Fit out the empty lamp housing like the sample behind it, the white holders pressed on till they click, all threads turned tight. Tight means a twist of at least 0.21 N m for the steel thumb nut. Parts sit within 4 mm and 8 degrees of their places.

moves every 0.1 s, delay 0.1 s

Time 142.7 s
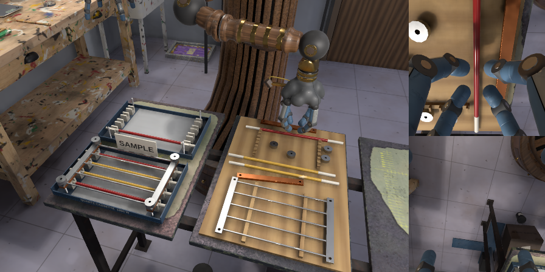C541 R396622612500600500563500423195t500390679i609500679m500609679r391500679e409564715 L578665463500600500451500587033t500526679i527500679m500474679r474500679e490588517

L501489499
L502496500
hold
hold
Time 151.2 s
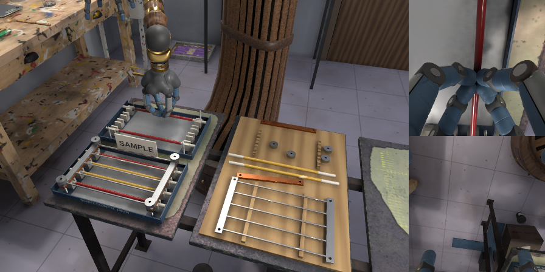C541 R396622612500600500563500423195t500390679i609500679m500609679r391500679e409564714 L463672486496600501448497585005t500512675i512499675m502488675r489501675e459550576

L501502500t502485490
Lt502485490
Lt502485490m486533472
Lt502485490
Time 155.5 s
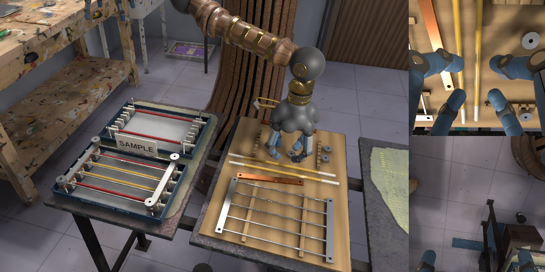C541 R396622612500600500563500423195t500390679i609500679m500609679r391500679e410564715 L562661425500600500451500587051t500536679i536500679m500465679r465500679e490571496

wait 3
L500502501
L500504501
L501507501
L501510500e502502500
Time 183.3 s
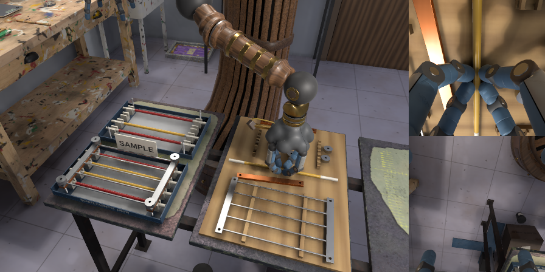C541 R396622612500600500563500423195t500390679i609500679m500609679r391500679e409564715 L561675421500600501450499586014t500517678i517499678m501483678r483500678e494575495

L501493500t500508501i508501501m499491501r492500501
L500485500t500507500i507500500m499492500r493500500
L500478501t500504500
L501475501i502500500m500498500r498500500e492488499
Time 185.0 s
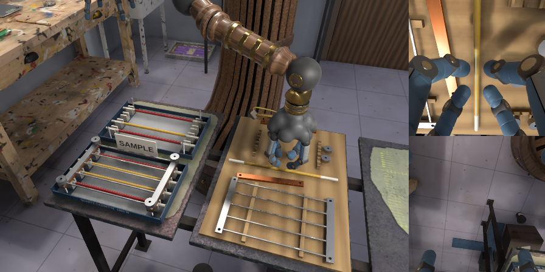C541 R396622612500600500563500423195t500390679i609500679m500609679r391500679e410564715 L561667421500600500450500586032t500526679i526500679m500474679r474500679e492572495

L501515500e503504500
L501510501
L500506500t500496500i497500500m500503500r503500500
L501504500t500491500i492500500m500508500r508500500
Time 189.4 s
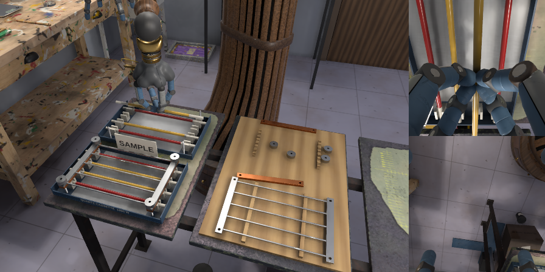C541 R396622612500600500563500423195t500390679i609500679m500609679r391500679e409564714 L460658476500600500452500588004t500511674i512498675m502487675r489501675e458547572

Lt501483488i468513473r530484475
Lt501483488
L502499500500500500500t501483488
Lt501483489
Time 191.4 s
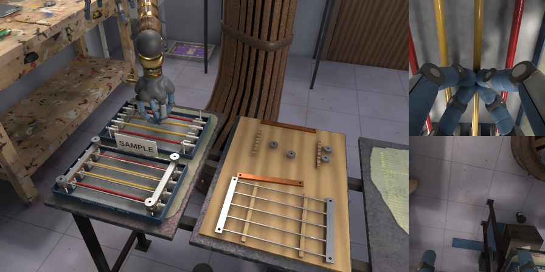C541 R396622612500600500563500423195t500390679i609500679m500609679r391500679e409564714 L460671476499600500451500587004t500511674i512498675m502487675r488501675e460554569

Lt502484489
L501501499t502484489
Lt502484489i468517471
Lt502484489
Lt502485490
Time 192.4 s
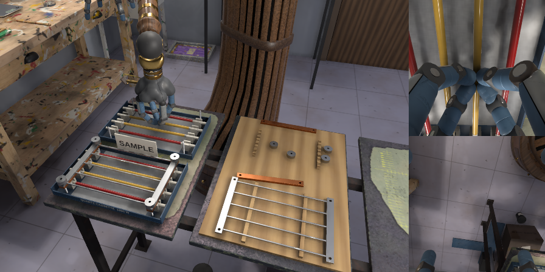C541 R396622612500600500563500423195t500390679i609500679m500609679r391500679e409564714 L460672476499600500451499587007t500513675i513498676m502486676r487502675e460555569

L501493499t500502500i502500500m500497500r497499500
L501485500t500508501i507501501m499494501r493499501
L501476500t500511503i508501503m499493503r490499503
L501471500i508501503m499493503
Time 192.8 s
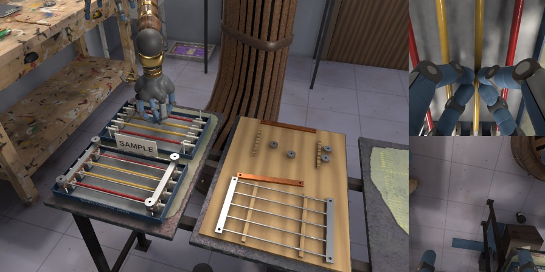C541 R396622612500600500563500423195t500390679i609500679m500609679r391500679e409564714 L460669476499600500451499587014t500516675i517498676m502482675r483501675e459553570

L502470500t500504502i505501502r495500502
L502475500i503501501m499497501e495483501
L501483500500500499500t500501501i502501501r499500501e497489501
L501490500r499500501e499495501
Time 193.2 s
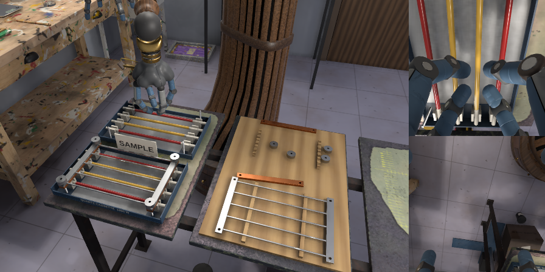C541 R396622612500600500563500423195t500390679i609500679m500609679r391500679e409564714 L460657476499600500451500587030t500525678i524500678m500476678r475500678e457546572

hold
hold
hold
Lt500504502i507500502m500495502r494500502
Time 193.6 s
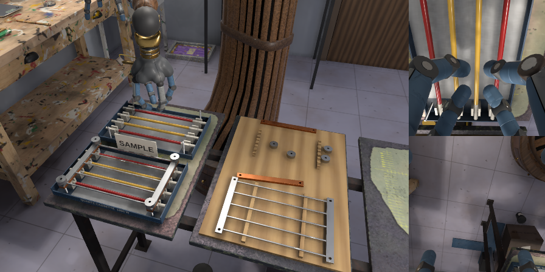C541 R396622612500600500563500423195t500390679i609500679m500609679r391500679e409564714 L460655476500600500451500587031t500526679i525500679m500475678r474500679e457545573

Lt500524507i531500507m500475507r468500508
Lt500548507i581500501m500445507r422500503
Lt500563501i599500485m500430500r403500486
Lt500557494i585500471m500441493r423500477
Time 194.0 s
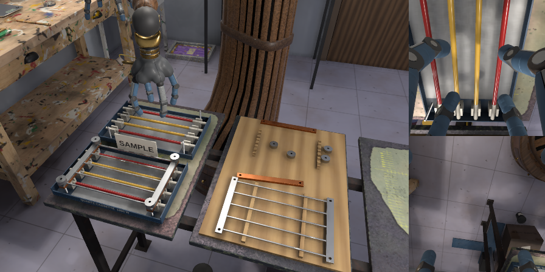C541 R396622612500600500563500423195t500390679i609500679m500609679r391500679e409564714 L460655476500600500451500587129t500574687i598500684m500425687r403500685e457545573

Lt500533493
Lt500516495i519500486m500485495r483500488
Li507500494r487500490
Lr490500492
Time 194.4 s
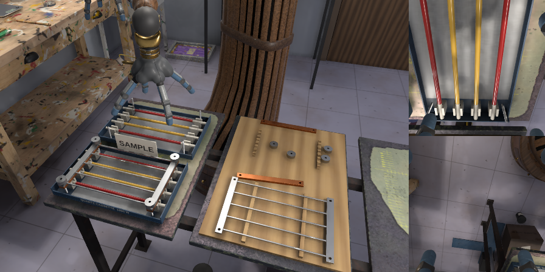C541 R396622612500600500563500423195t500390679i609500679m500609679r391500679e409564714 L460655476500600500451500587195t500608680i644500659m500391679r362500664e457545573

Lt500491499m500504500
L504499500t500487500m500510500
L506499500500501500500t500489500m500512500
L507500500500502500500t500493500m500511500
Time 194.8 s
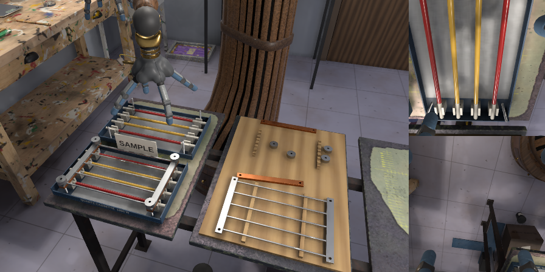C541 R396622612500600500563500423195t500390679i609500679m500609679r391500679e409564714 L461654476500600500451500587181t500599679i645500658m500398679r354500658e457545573

L508500499500502500500t500495500m500511500
L510500499500502500500t500496500m500511500
L512499499t500495500m500511500
L514499500500501500500t500493500m500511500
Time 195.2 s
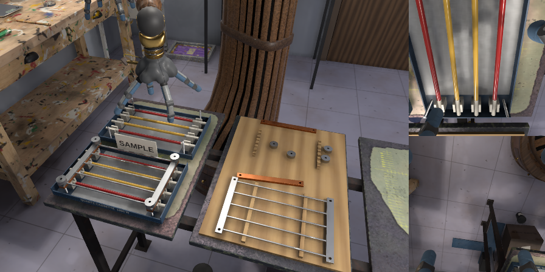C541 R396622612500600500563500423195t500390679i609500679m500609679r391500679e409564714 L464655476500600500454500589160t500592679i645500658m500412679r354500658e457546573

L516500500500502500500t500492500m500511500
L518500500500502500500t500492500m500511500
L520500499500502500500t500493500m500512500
L522500499500503500500t500493500m500512500
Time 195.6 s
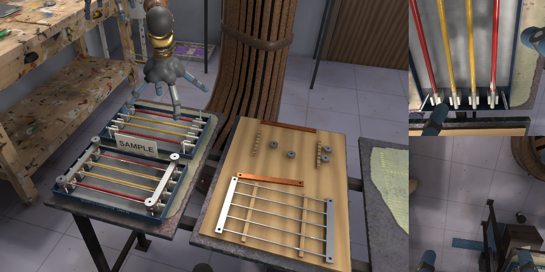C541 R396622612500600500563500423195t500390679i609500679m500609679r391500679e409564714 L472654476500600499457500590134t500581679i645500658m500428679r354500658e458548573

L524500499501504500500t500492500m500512500
L526499499501504500500t500492500m500512500e500504495
L526500500500504500500t500492500m500512500e501505496
L527500500500504500500t500489500m500512500
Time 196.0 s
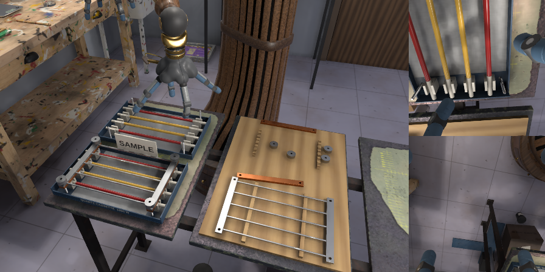C541 R396622612500600500563500423195t500390679i609500679m500609679r391500679e409564714 L481654476500600500461500592112t500572679i645500658m500440679r354500658e459550571

L528499499500505500500t500488500m500513499
L528499499500505500500t500488500m500513494
L528500499500504500500t500487499m500512489
L529500499500505500500t500487499m500511486
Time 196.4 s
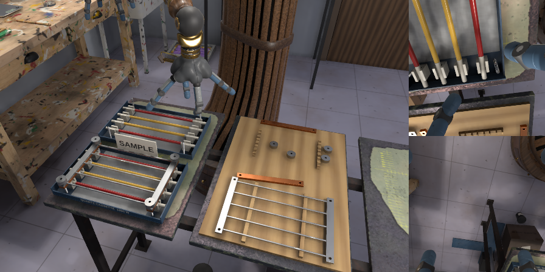C541 R396622612500600500563500423195t500390679i609500679m500609679r391500679e409564714 L492654476500600500468500595081t500557679i645500658m500457675r354500658e460554570

L528500499500505500500t500487495m500504493
L529500499500506500500t500488492m500504495
L529500499500506500500t500490489e504511491
L528500499500506500500t500492491e504510491
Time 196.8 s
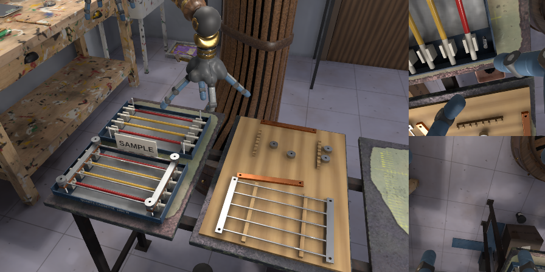C541 R396622612500600500563500423195t500390679i609500679m500609679r391500679e409564714 L506654475499600499478500598053t500539670i645500658m500466664r354500658e462560566

L528500499501507500500t500496494e505513491
L529500499500507499500t500498496e506514492
L528500499500507500500t500499498
L528499499500507500500t500500502i499500501m500504498r501500501
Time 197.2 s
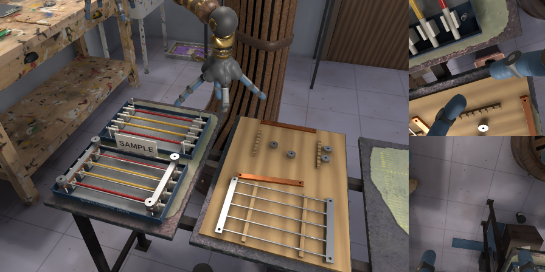C541 R396622612500600500563500423195t500390679i609500679m500609679r391500679e409564714 L517654475500600500488500599048t500534663i645500658m500466663r354500658e465566562

L529500499500507500500t500502503i501500500m500500499r500499500
L528500499500507500500t500499499r500500499
L528500500500507500500t500498497m500499501
L528500499500506500500r499500499
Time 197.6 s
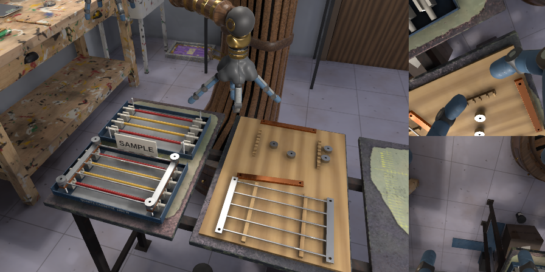C541 R396622612500600500563500423195t500390679i609500679m500609679r391500679e409564714 L528654475500600500498500600048t500534665i646500657m500467662r356500659e468572559

L529500499500506500500r497500497
L528500499500506500500r497500497
L529501499500505500500r495500496
L529502500501505500500
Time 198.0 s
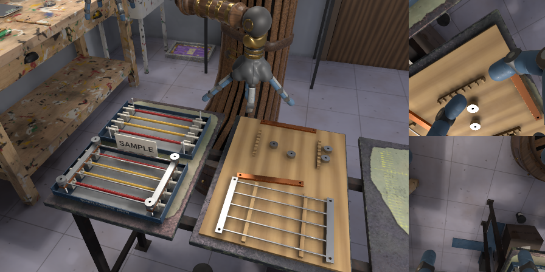C541 R396622612500600500563500423195t500390679i609500679m500609679r391500679e409564714 L540654475500600500508500600046t500533663i646500657m500467663r358500661e473579555

L528502500501505500500
L528502499500504500500r497500497
L528502499500504500500
L527503499500504500500
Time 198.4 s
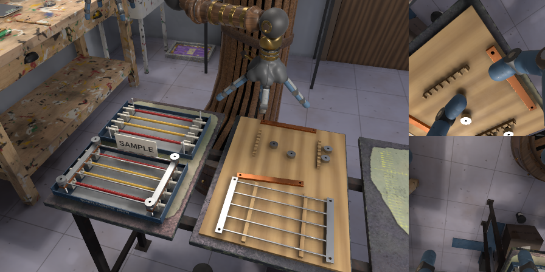C541 R396622612500600500563500423195t500390679i609500679m500609679r391500679e409564714 L553655475500600500516500599046t500533663i646500657m500467663r356500659e480589548

L526504499500504500500r497500497
L526504500500504500500e513512490
L524504500500504500500e512510490
L522504499499503500500
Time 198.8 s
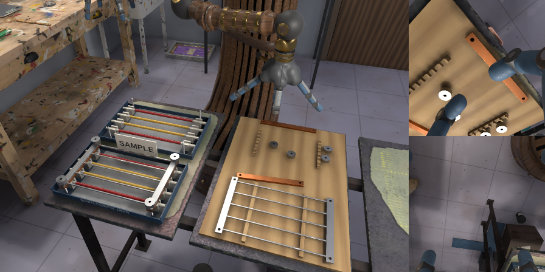C541 R396622612500600500563500423195t500390679i609500679m500609679r391500679e409564714 L562657475500600500521500598046t500533663i646500657m500467663r357500660e485593544

L520505499499502500500
L517505499500502500500
L515504500
L514503500500501500500
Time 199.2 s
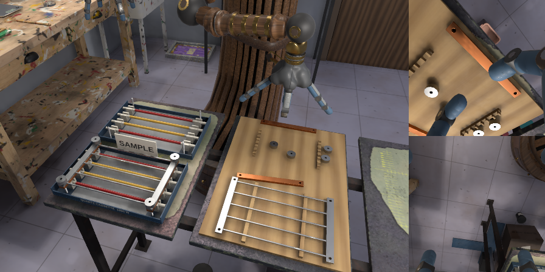C541 R396622612500600500563500423195t500390679i609500679m500609679r391500679e409564714 L570659474500600500525500597046t500533663i646500657m500467663r357500660e491598541

L512503499500502500500
L510503499500502500500
L508502500500502500500
L506502500
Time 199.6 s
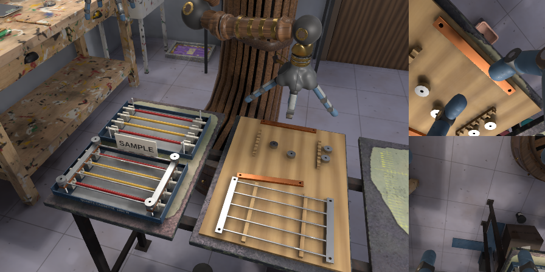C541 R396622612500600500563500423195t500390679i609500679m500609679r391500679e409564714 L575660474500600500527500596046t500533663i646500657m500467663r357500660e495601539

L505502500500501500500
L504501500
hold
hold
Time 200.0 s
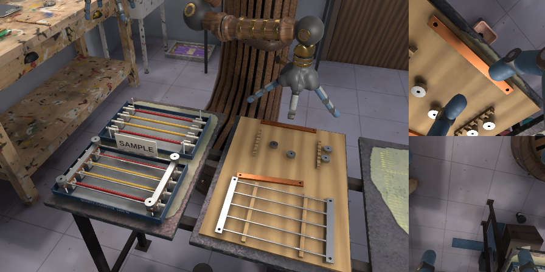C541 R396622612500600500563500423195t500390679i609500679m500609679r391500679e409564714 L576661474500600500528500596046t500533663i646500657m500467663r357500660e496602539

L501502500m500501500r497500498
L501505500t500494500m500505500
L501509500t500490500m500505500
L501513500m500505500
L501518500m500505500
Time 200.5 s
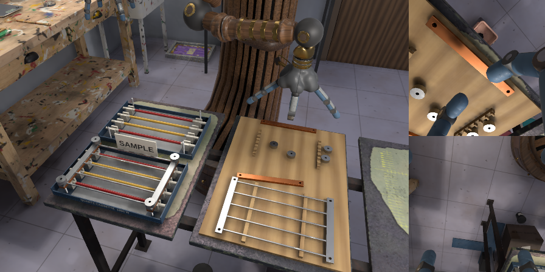C541 R396622612500600500563500423195t500390679i609500679m500609679r391500679e409564714 L576663474500600500528500596037t500527663i646500657m500471663r355500658e496602539

L502522500499500500500m500505500
L501523500t500497498i498500502m500505497r502500502
L501523500t500499500i499500500m500502500r499500500
L501519500m500501500
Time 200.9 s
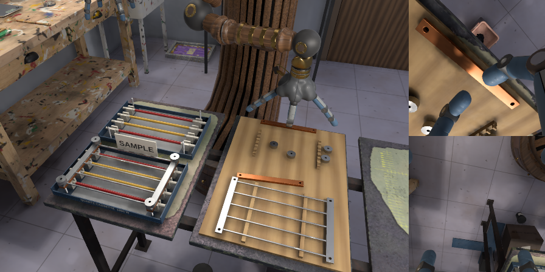C541 R396622612500600500563500423195t500390679i609500679m500609679r391500679e409564714 L576672474500600500528500596026t500522662i646500658m500476663r354500658e497602541

L501515500t500501501i501500499
L501510500i503500497
L501507500t500497500m500502500
L501504500t500495500m500505500
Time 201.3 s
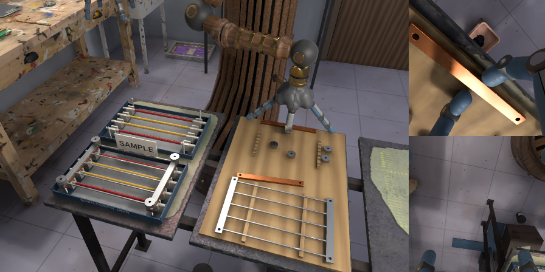C541 R396622612500600500563500423195t500390679i609500679m500609679r391500679e409564714 L576679474500600500528500596026t500522663i642500661m500477663r355500658e497603541

L502502500i504500496r499500499
Lt500496501m500504501
Lt500496501m500504501
Lt500498498i504500496m500504497r499500499
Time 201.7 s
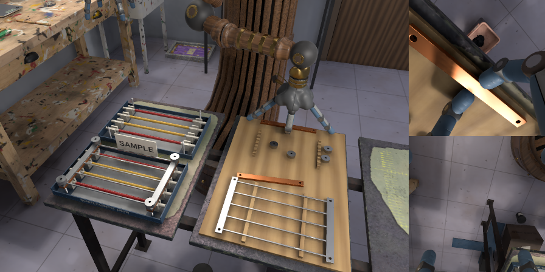C541 R396622612500600500563500423195t500390679i609500679m500609679r391500679e409564714 L576679474500600499528501596016t500517662i641500662m500482662r355500659e497603542

L501503499t500492493i501500499m500514489r502500502
Lt500486487i498500502m500523480r506500505
L501497500t500484487i494500504m500524479r509500507
L501491500i492500506m500525480r509500507
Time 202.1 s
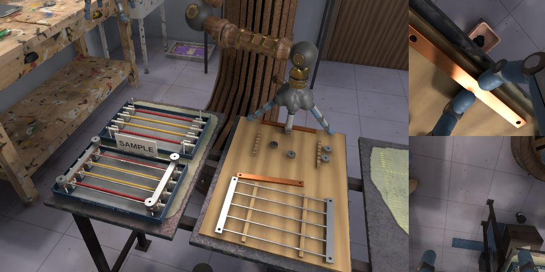C541 R396622612500600500563500423195t500390679i609500679m500609679r391500679e409564714 L576680474500600500529500596012t500515661i641500662m500484661r358500661e498603541

L501483500i492500506r508500506
L501475500i492500505m500525479
L501468500t500484487i492500505r501500501
L500466501
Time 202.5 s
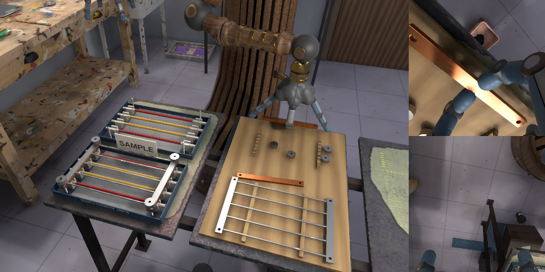C541 R396622612500600500563500423195t500390679i609500679m500609679r391500679e409564714 L576673474500600499529501596012t500515661i631500669m500484662r370500671e497603541

L497468503501502500500i493500504e495495498
L493472507501504500500e492494503
L484479514500506501500
L476487520500507501500i497500501r501500500
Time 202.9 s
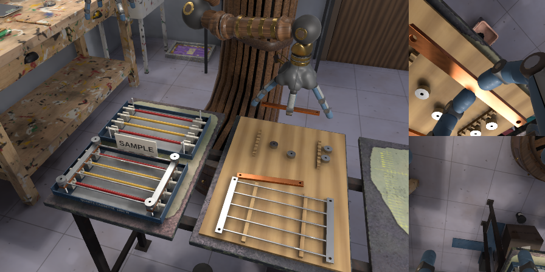C541 R396622612500600500563500423195t500390679i609500679m500609679r391500679e409564714 L573658476500600500532500595012t500515662i622500675m500484662r370500671e493600543

L466494526501509500500
L460498531501511500500i497500501r502500501
L457500532500513500500i496500502r506500503
L456500530501516500500
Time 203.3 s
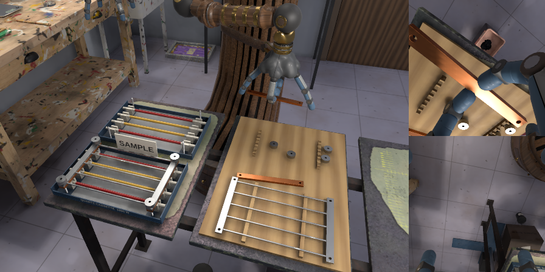C541 R396622612500600500563500423195t500390679i609500679m500609679r391500679e409564714 L560656486500600499544500590012t500515662i619500676m500484662r372500671e485594558

L456500527501518500500
L455500525501518501500r505500503
L454499521501518501500
L453499518501518500500
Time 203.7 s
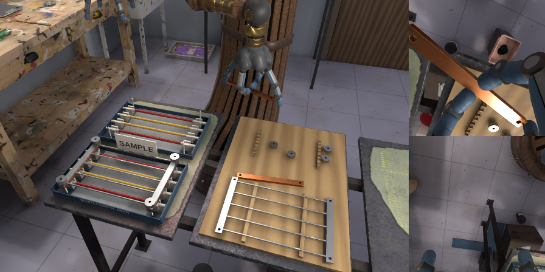C541 R396622612500600500563500423195t500390679i609500679m500609679r391500679e409564714 L539656499500600499565500576012t500515662i616500677m500484662r378500675e480584584

L451499515501517500500
L450499511500517501500
L449500507500518501500
L448500503500518501500e504491518
